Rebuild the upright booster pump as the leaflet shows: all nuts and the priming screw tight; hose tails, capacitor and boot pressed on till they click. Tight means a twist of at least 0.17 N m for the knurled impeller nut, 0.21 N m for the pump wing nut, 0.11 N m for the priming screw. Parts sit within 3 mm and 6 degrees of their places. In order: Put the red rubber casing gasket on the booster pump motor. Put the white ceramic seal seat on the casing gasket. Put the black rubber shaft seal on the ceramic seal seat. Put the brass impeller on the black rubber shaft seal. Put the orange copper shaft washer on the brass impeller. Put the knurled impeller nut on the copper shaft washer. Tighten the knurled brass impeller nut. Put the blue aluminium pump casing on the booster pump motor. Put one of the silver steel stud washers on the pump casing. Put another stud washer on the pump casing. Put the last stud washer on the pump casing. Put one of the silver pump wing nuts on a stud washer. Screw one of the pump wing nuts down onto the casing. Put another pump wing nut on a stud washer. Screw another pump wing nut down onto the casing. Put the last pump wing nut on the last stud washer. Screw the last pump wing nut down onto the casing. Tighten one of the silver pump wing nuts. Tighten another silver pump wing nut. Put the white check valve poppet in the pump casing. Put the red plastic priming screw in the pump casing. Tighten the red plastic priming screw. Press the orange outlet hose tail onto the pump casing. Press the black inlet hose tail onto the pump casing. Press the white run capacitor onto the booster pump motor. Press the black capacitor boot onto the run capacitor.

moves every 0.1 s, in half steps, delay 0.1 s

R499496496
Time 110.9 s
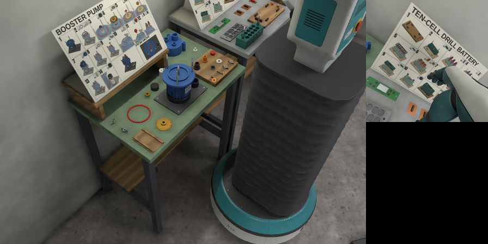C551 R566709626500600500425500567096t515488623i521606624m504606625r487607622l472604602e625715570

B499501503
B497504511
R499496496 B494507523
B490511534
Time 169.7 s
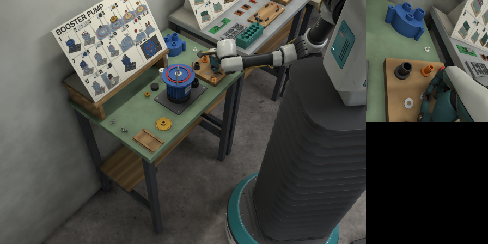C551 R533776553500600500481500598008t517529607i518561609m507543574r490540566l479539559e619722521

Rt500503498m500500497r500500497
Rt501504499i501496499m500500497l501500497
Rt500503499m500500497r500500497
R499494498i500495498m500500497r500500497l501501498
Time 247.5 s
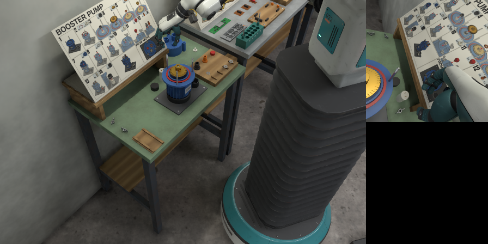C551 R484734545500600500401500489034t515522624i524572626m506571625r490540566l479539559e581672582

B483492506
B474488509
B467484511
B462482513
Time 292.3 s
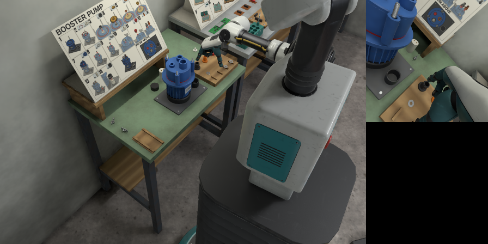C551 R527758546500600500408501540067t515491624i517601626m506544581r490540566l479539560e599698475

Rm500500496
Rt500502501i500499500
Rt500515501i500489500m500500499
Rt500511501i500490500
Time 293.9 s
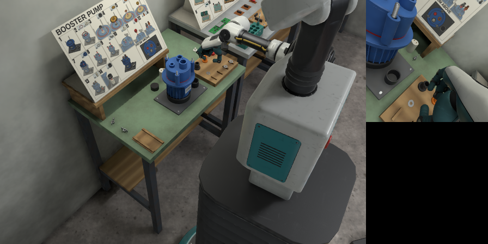C551 R527758546500600500408501540018t517523607i517568608m506544574r490540566l479539560e599698475

R499506497t500501500i500499500m500500501r500500501l500501500
R499522497t500501500i500501500m500500501r500500501l500500501
R499536497l500500501
R501544498502502501500
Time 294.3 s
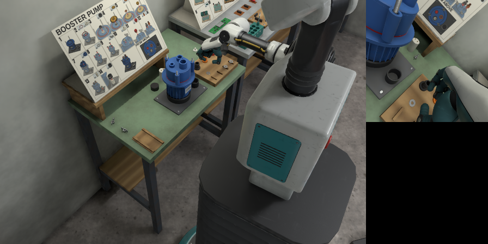C551 R527761546501600500408501540015t517525606i517568608m506543575r490540567l479539560e598699475

R501542498r500500499
R501538498
R501522498
hold
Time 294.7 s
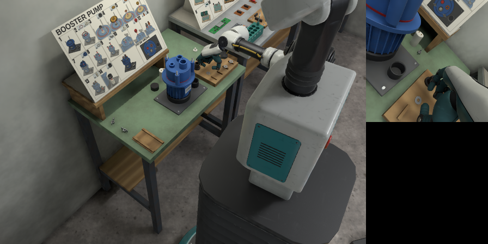C551 R527769546500600500409500541015t517526606i517568608m506544575r490540566l479539560e594703472

R499498497
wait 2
R501500498
R501514498
R499526497
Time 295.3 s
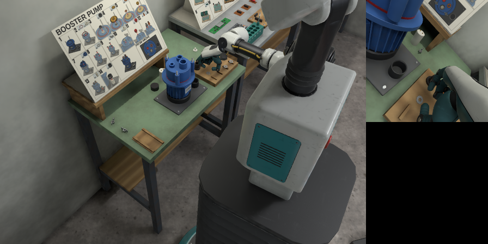C551 R527770546500600500409500541015t517526606i517568608m506544575r490540566l479539560e593703472

R497532496499498502500
R499528497
R501516498500500500500
R500506496
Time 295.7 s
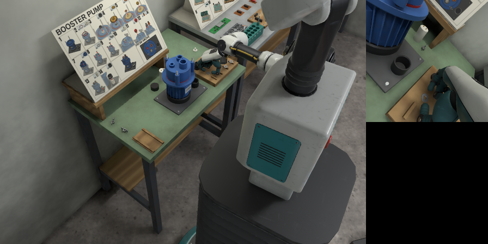C551 R527776546499600500408499540015t517526606i517568608m506544575r490540566l479539560e589705471

hold
hold
Rt501505500i500496501
hold
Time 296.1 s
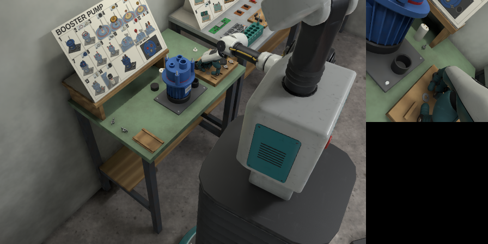C551 R527777546500600500408499540015t517526606i517568607m506544575r490540566l479539560e588705471

Ri501496500
R502500496i500495500
Rt500501500
Rt500502501i500497501
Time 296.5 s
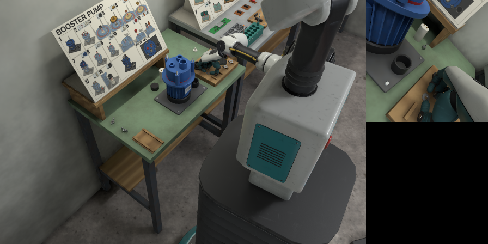C551 R527777546499600500408499540008t517530606i518563607m506544575r490540566l479539560e588705471

Rt500503501
Rt500500499i500498500m500500499l500500499
Rt501503498i501496498m500500497r500500497l501500497
hold
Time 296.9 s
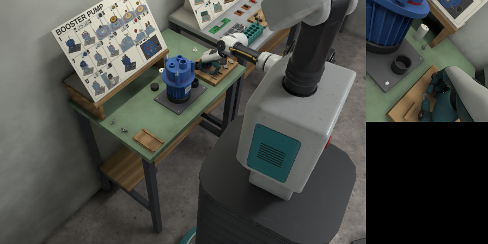C551 R527776546499600500408499540004t518533606i518561608m506543575r490540566l478539560e588705471

Rt500503499m500500497r500500497l501500497
Ri500497499m500500497r500500497l500500497
Ri500497500m500500497
Rt500501500m500500497r500501498l500501498
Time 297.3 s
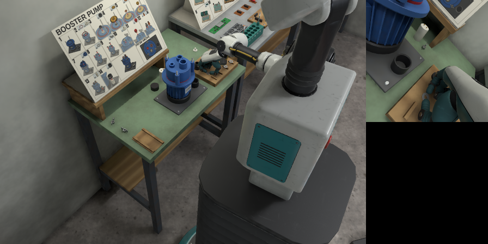C551 R527777546499600500408499540004t518533606i518560607m506544571r490540562l479539556e588705471

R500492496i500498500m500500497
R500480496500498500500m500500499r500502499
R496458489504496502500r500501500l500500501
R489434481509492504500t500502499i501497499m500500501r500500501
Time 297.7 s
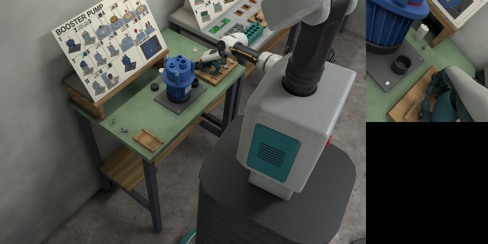C551 R527776546500600500408500540004t518533606i518560608m506544567r490541560l479540554e589705471

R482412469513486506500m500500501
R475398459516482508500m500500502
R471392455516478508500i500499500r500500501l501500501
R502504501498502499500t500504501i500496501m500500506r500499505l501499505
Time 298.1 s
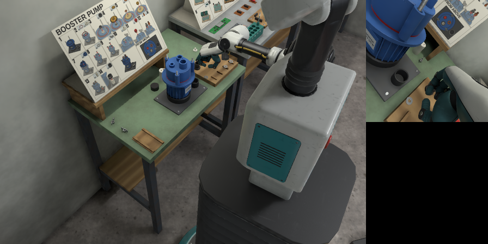C551 R524761541496600508406494532001t518534606i519557607m506543568r490541561l478540555e601700472

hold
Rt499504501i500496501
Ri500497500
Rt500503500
